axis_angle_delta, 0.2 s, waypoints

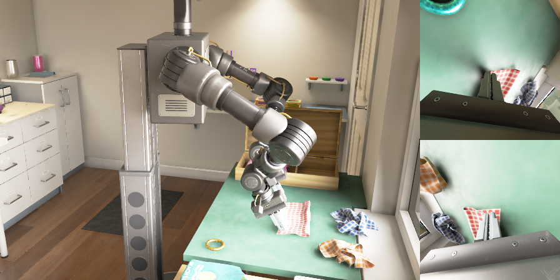R 400 -195 23, 50 -1 -87, -86 10 -50, 2. L 430 31 24, 49 -10 -87, 86 -9 50, 2. Base. Camera 209 -1473 742, -4 95 -31, 100 4 1

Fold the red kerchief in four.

right position: 0.0 0.1 0.0; gripper: 1.8
left position: 0.0 0.0 0.0; rotation: 0.18 -0.98 0.00 0.5; gripper: 1.8
base: 0.0 0.0 0.0
